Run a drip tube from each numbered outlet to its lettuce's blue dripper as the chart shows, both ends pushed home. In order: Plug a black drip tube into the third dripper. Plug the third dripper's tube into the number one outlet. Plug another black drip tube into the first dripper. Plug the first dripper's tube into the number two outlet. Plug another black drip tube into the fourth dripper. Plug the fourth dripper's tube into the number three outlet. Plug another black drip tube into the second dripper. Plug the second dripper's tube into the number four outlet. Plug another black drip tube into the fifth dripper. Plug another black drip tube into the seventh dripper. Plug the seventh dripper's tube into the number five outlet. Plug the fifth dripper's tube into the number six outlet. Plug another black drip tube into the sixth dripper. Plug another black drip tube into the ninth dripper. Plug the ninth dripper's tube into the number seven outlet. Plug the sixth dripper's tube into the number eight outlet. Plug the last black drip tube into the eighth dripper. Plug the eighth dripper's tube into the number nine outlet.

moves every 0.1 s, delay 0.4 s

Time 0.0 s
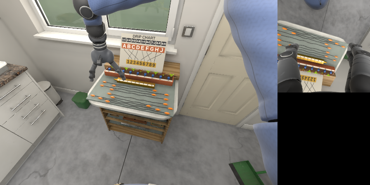C547 R459612388500600500400500502152t500408677i515590678m485590678e561495364

R499499499
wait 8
Rt500501500i500499500m500499500
Rt500509500i500491500m500491500
Rt500512500i500488500m500488500
Rt500511499i500489499m500489499
Rt500508499i500490499m500490499
Rt500506500i500489500m500489500
Rt500506500i500488500m500488500
Rt500506500i500488500m500488500
Rt500507500i500488500m500488500
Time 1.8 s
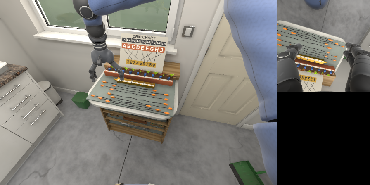C547 R459612388500600500400500502135t500420677i515578678m485578678e561495364

Rt500508500i500488500m500488500
Rt500509500i500488500m500488500
Rt500509500i500488497m500488497
Rt500509500i500488491m500488491
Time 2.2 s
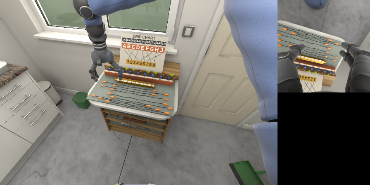C547 R459612388500600500400500502113t500428677i515564678m485564678e561495364

Rt500510500i500487485m500487485
Rt500510500i500488486m500488486
Rt500511494i500489491m500489491
Rt500512489i500490497m500490497
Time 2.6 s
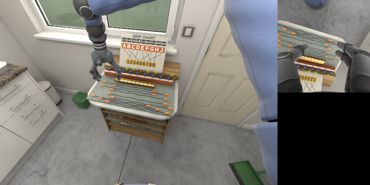C547 R459612388500600500400500502087t500439677i515549677m485549677e561495364

Rt500512484i500494499m500494499
Rt500512488i500495500m500495500
Rt500509493i500495500m500495500
Rt500507498i500495500m500495500
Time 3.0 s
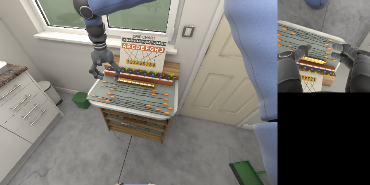C547 R459612388500600500400500502058t500452675i515532661m485532661e561495364

Rt500505500
Rt500505500
Rt500503500
Rt500505498i500497499m500497499
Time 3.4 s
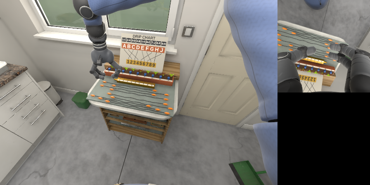C547 R459612388500600500400500502034t500467659i515524660m485524660e561495364

Rt500504500i500500499m500500499
Rt500504499i500497499m500497499
Rt500501501i500501501m500501501
hold
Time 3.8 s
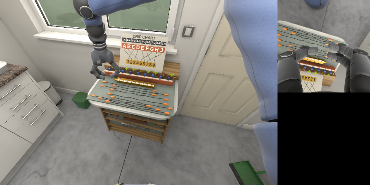C547 R459612388500600500400500502025t500473659i515521660m485521660e561495364

hold
Ri500501500m500501500
hold
hold
R498498498
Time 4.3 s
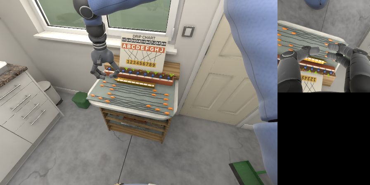C547 R459612388500600500400500502021t500477659i515520660m485520660e561495364

R498498497
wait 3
R499497499
R499492499e499495501
R499485499e499488501
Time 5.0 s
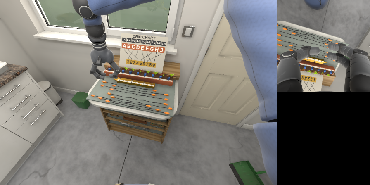C547 R459612387500600500400500502021t500477659i515521660m485521660e561495364

R498479499e499482501
R498475498e499479500
R499473499e499478500
R499474499e500480500
R499478499e499482501
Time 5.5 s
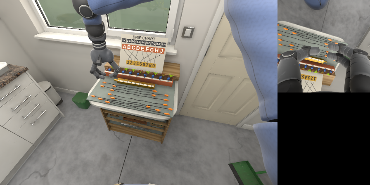C547 R459611387500600500400500502021t500477659i515521660m485521660e561495364

R499480499e499483501
R499481499e499483502
R498479499e499482501
R498479499e499482501
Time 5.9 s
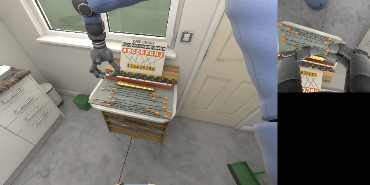C547 R459610387500600500400500502021t500477659i515521660m485521660e561494363

R499479498e499482501
R499480498e499482501
R499480499e499483501
R499481499e499484502
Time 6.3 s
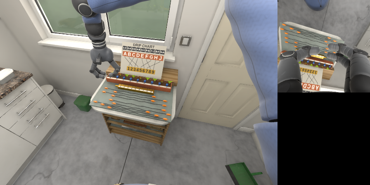C547 R459610387500600500400500502021t500477659i515521660m485521660e561494363

R499484499e499484503
R499490499e499489502
Re499499502
hold
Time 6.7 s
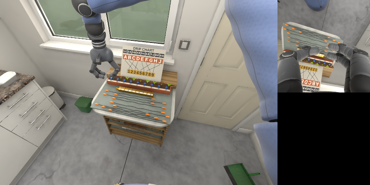C547 R459610387500600500400500502021t500477659i515521660m485521660e561494363

hold
hold
hold
hold
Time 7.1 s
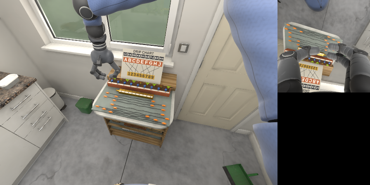C547 R459612388500600500400500502021t500477659i515521660m485521660e561495364

hold
B500501500
R500499499
R500499499 B500502499
R501499498 B499503499
R501498498 B499503500
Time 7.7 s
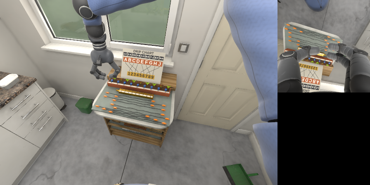C547 R459612387500600500400500502021t500477659i515521660m485521660e561495364

R501498498 B499503500
R501499499 B500504499
R502499500 B500504499
R502499500 B499504499
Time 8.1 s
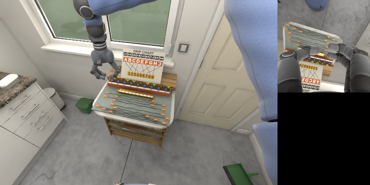C547 R459612387500600500400500502021t500477659i515521660m485521660e561495364

R503499499 B499505499
R503499498500499500500 B499506499
R503499499 B499506499
R503499500 B499506499
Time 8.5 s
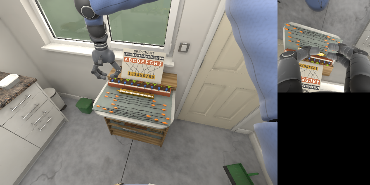C547 R460612388500600500400500502021t500477659i515521660m485521660e562495364

R504499500 B499507499
R504499500 B498508498
R504499499 B498508498
R505498499 B499508498
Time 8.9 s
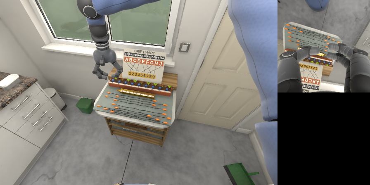C547 R462612388500600500400500501021t500477659i515521660m485521660e564495364

R506498500 B499508498
R506499500500499500500 B498509498
R505500499 B498510499
R505499499 B498510498
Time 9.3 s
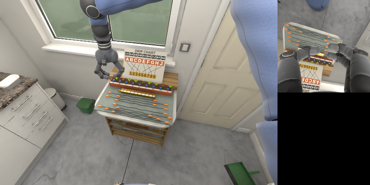C547 R464612388500600500400500501021t500477659i515521660m485521660e566495364

R505499500 B498510498
R507499500 B498511498
R508499500500499499500e505499499 B498511498
R507499500e505497498 B498511498
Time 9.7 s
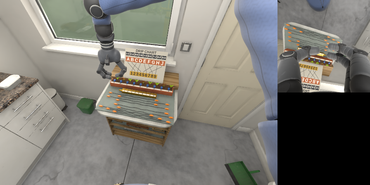C547 R467612388500600500400500500021t500477659i515521660m485521660e569495364

R507498500 B498512498
R507498500 B498512497
R507499500500499500500 B498512497
R508499500 B498513498
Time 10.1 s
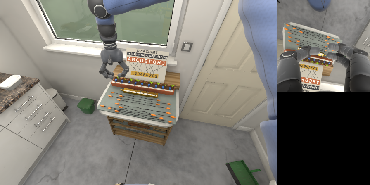C547 R471612389500600500400500500021t500477659i515521660m485521660e572495363

R509499501 B498514498
R508499501 B498513497
R508499500501499500500 B498513497
R510499500 B498514497
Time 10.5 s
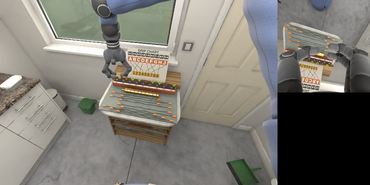C547 R475612390501600500400501499021t500477659i515521660m485521660e575494363

R510498501 B497515497
R509499500 B497515497
R509499500 B497515497
R510499501500499499500 B498515497
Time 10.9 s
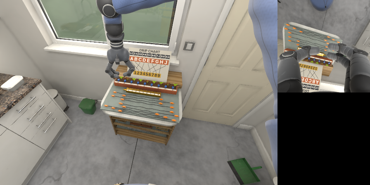C547 R479612390500600500400500498021t500477659i515521660m485521660e579494362

R511499501e508499498 B498515497
R510499501500499500500e509499498 B497515497
R510499501e510500498 B497516497
R510498500 B497516497
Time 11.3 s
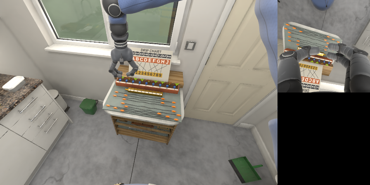C547 R483612391500600500400500498021t500477659i515521660m485521660e583494362

R510499501500499500500 B497516497
R510499501 B497517497
R510499501 B497517497
R511499501 B497517496
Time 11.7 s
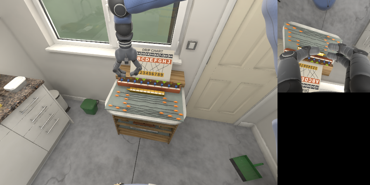C547 R488612392500600500400500496021t500477659i515521660m485521660e587493360

R512499501500499500500 B497517496
R512499501 B497517497
R511499501 B497517497
R511498502500499499500 B497517496
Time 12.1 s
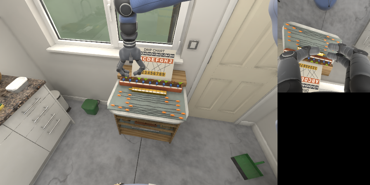C547 R493612393500600500400500495021t500477659i515521660m485521660e592493359

R511498502 B497517496
R510499501e509499497 B497517497
R511499501500499500500 B497518497
R511498502 B497518497
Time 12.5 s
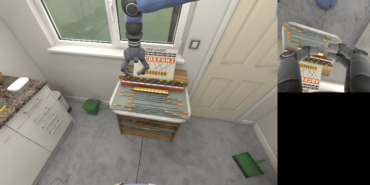C547 R499612394500600500400500494021t500477659i515521660m485521660e597494358

R512499502 B497518496
R512499501 B497518496
R512499501500499500500 B497518496
R511498502 B497517497
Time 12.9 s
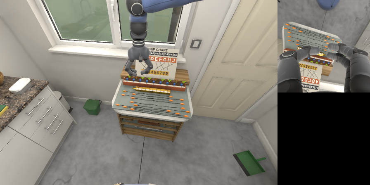C547 R504612395500600500400500493021t500477659i515521660m485521660e600493357

R511498502 B497517497
R511499502500499499500 B497518497
R511499501e508499496 B497518496
R511499502500499500500 B497518496
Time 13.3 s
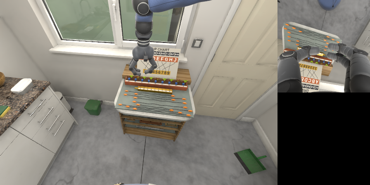C547 R510612397500600500400500492021t500477659i515521660m485521660e605494355

R512499502 B497518497
R512499502 B497517497
R511499502501499499500 B497517496
R511499502 B497517496
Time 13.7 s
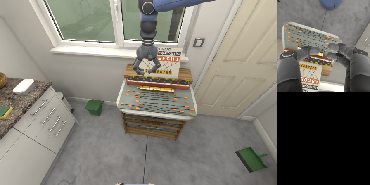C547 R515612398500600500400500491021t500477659i515521660m485521660e609493354

R510498501500499500500 B497517497
R510498502 B497517497
R511499502 B497517496
R511499502e508501497 B497517496
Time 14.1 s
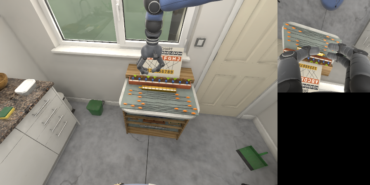C547 R521612400500600500401500490021t500477659i515521660m485521660e613493352

R511498502500499500500e507499496 B497517497
R510498502 B497517497
R510499502 B497516497
R510499502501499499500 B498516497
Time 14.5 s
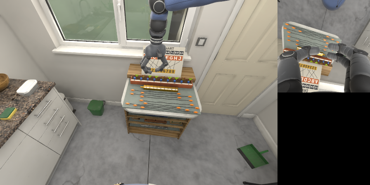C547 R526612401500600500401500489021t500477659i515521660m485521660e617494350

R511499502 B498516497
R510498502500499500500 B497516497
R509498502 B497515497
R509498501 B497515497
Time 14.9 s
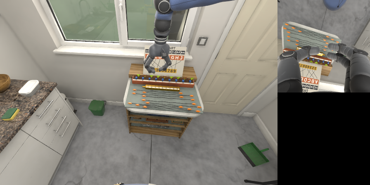C547 R531612402500600500401500488021t500477659i515521660m485521660e620494349

R510499501 B498515497
R510499502500499500500 B498515497
R509499503 B497515497
R508499502 B497514497
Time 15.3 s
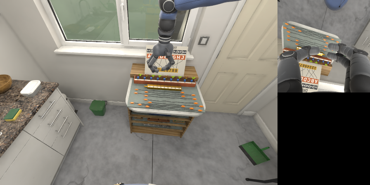C547 R536612404500600500401500486021t500477659i515521660m485521660e624494347

R508498501 B498514497
R509498501e504499497 B498514497
R508499502500499499500 B498513497
R507499502 B498512498
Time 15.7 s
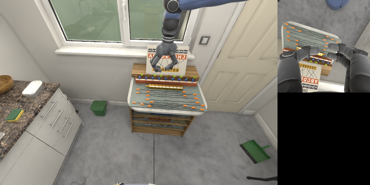C547 R541612405500600500401500485021t500477659i515521660m485521660e626495345

R508499501 B498513498
R508499501 B497513497
R507498501501499500500 B498512497
R506498501 B498511498
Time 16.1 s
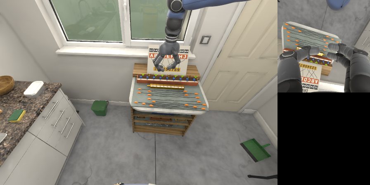C547 R545612406500600500401500485021t500477659i515521660m485521660e628494344

R506498501 B498511498
R506499501 B498511498
R506499501 B498510498
R505499502500499500500 B498510498
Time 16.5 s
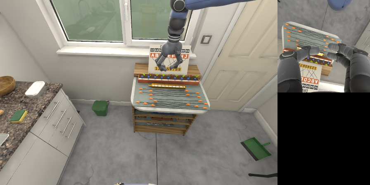C547 R549612408500600500401500484021t500477659i515521660m485521660e631494343

R506498501 B498510498
R505498501 B499509498
R504498501 B499509498
R505499501 B498509498
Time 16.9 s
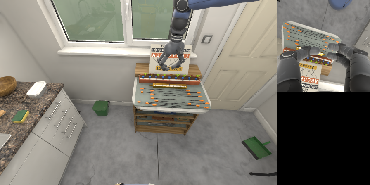C547 R552612409500600500401500484021t500477659i515521660m485521660e632495342

R504499500 B498508499
R503498500 B499507499
R504498500500499500500 B499507499
R504499500 B499507498
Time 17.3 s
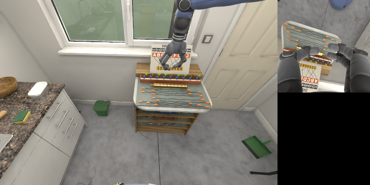C547 R555612410500600500401500483021t500477659i515521660m485521660e634495341

R503499500 B499506499
R502498500 B499505499
R502498500 B499505499
R502499500e499499500 B499505499
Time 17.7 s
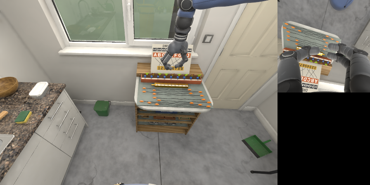C547 R557612410500600500402500482021t500477659i515521660m485521660e635496340

R502499500 B499505499
R501498499 B499504499
R501498499 B500503499
R501498500 B500503500
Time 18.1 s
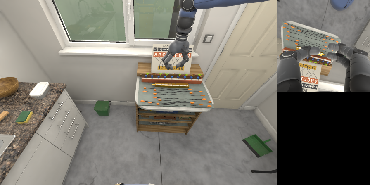C547 R559612411500600500402500482021t500477659i515521660m485521660e636496340

R501499500 B499503500
R500499499
B500501499
hold
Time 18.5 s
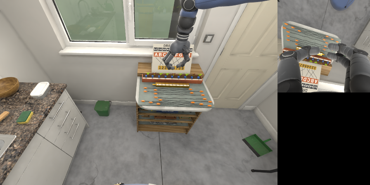C547 R560612411500600500402500482021t500477659i515521660m485521660e636495339

R500499499 B500501500
hold
hold
R498498499
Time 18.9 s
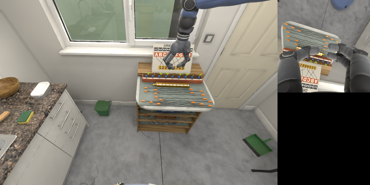C547 R560612412500600500402500482021t500477659i515521660m485521660e636495339

hold
hold
R497504500500497500500
R495511503501493500500
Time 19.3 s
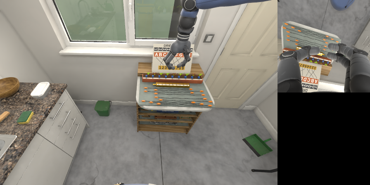C547 R561612412500600500402500482021t500477659i515521660m485521660e636495339

R493521507501487500500
R490530510501482500500
R487540512501478500500e486518519
R486545513502475500500e483519520
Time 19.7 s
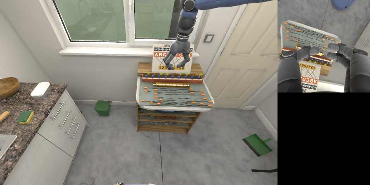C547 R560613412500600500402500479021t500477659i515521660m485521660e636496340

R486546515502474500500e484524521
R486546514502473500500e489538522
R486546515502474500500e488540522
R486548514502474500500
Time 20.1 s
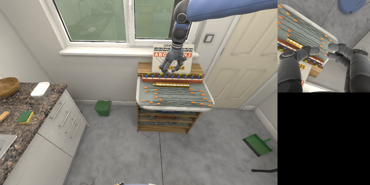C547 R556628417500600501412500452021t500477659i515521660m485521660e631501346

R485547515501474499500
R485546515501475499500e480540520
R485546515501476500500e482542518
R487547514500476500500e478538517
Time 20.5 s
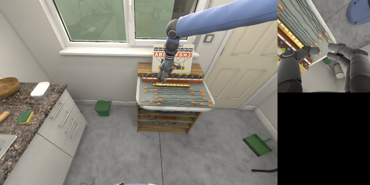C547 R551649424499600502437501422021t500477659i515521660m485521660e625514355

R487541513500478500500e479538515
R489535511500481499500e482536512
R492524507501487500500e486523508
R494514504501492500500e490514505
